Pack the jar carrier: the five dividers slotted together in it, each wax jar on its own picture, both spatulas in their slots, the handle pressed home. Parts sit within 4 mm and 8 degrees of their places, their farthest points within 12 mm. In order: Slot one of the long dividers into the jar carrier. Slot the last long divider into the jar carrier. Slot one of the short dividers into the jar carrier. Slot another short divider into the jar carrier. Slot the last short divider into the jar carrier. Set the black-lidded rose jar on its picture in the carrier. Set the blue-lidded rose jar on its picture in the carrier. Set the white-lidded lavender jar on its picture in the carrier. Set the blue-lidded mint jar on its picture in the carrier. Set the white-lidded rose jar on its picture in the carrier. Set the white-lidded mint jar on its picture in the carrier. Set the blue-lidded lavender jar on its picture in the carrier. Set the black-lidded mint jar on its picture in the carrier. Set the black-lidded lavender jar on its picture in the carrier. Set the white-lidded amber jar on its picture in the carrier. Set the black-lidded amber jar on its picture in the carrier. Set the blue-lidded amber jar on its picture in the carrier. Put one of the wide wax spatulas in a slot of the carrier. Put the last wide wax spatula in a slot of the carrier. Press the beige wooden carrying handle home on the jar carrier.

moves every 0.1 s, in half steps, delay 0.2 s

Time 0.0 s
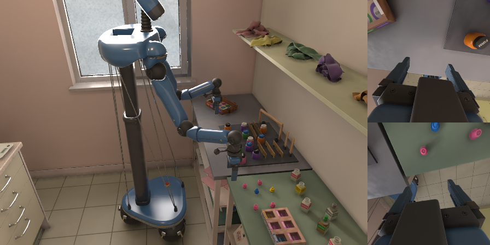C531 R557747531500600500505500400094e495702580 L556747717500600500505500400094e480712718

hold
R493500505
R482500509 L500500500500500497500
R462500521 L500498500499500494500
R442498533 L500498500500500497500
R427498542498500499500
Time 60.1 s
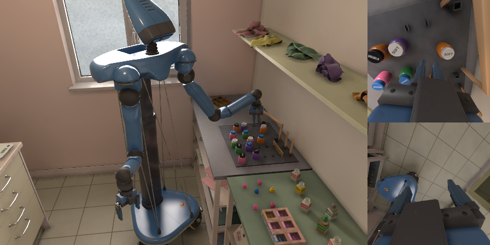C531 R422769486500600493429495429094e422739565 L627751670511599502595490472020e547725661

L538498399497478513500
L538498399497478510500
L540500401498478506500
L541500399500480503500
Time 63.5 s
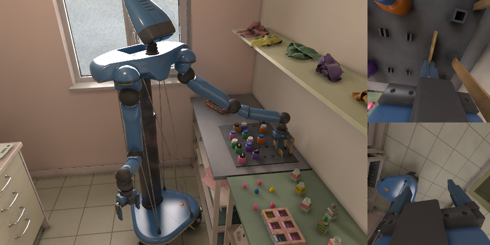C531 R422769486500600493429495429094e422739565 L650767615500600500600500509003e573696634

L499462502
L500456500
L500462500
L500476500
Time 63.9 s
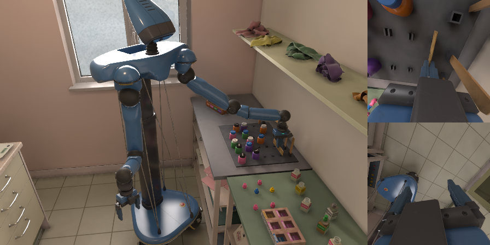C531 R422769486500600493429495429094e422739565 L650762615500600500600500509003e572697634

L500490500
hold
hold
R500498500 L500498500
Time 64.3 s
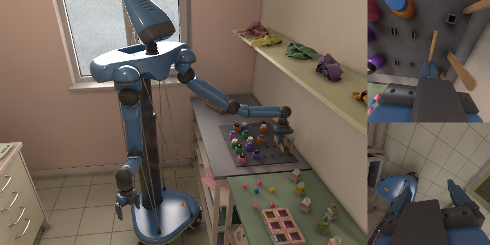C531 R422769486500600493429495429094e422739565 L650756615500600500600500509003e572697634

R500490500e500492500 L500490500e501488498
R500476500e500478500 L499476502e501474498
R500462500e500464500 L499462502e500462500
R499452502e500458497 L497452500e500458500
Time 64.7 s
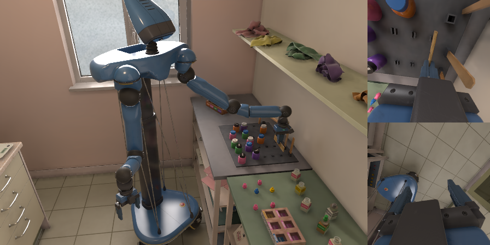C531 R422768486500600493429495429094e422738565 L650755615500600500600500509003e573696634

R499446502e500456497 L498446499e501456498
R500452500e500458497 L500450500e501456498
R500458500e501458498 L500456500e503456500
R500460500e500458500 L500460500e500456500
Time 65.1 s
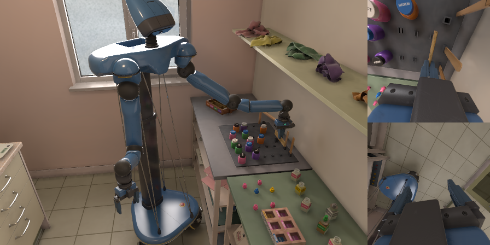C531 R422757486500600493429495429094e422729565 L650744615500600500600500509003e572688634

R500458500e500458500 L500458500e500456500
R499460502e500458500 L499458502e500456500
R499468502e499458504 L499466502e500456500
R499482502e499472504 L500482500e501470498
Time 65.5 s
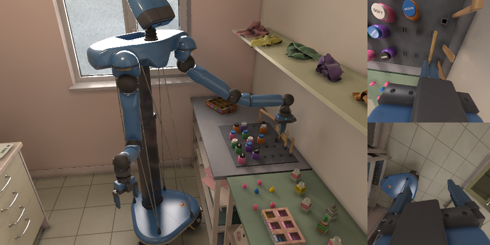C531 R422747486500600493429495429094e422720565 L650735615500600500600500509003e573678634

R500494500
hold
L500500500
hold
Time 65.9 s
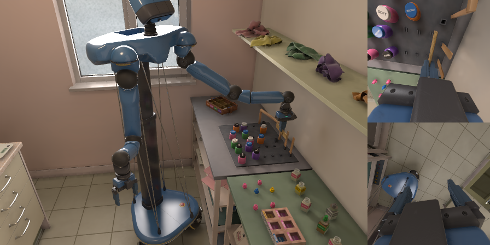C531 R422744487500600493429495429094e422714565 L650732615500600500600500509003e573672634

hold
B498502500
B491508500
B482516500
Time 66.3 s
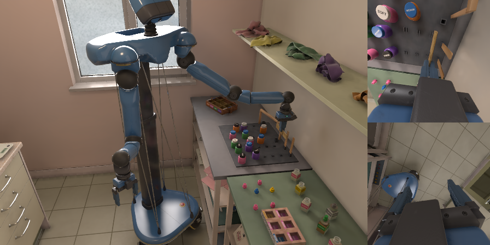C531 R422744487500600493429495429094e422714565 L650732615500600500600500509003e572672634

B474523500
B469528500
B466530500
B466529500
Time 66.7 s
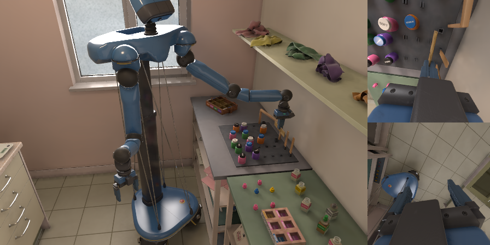C531 R421745497500600494429496429094e421714574 L649732625500600501600500509003e572672643

B470526500
B476521500
L500498490502500501500 B484514500
B493506500
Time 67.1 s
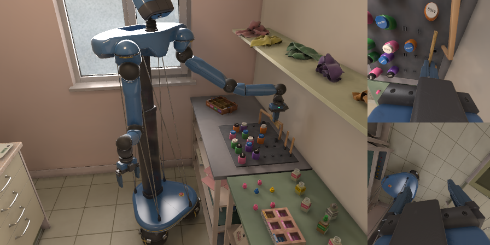C531 R420744518500600493429495429094e420714594 L648731646500600499600500509003e571672663

L501500493
hold
hold
hold
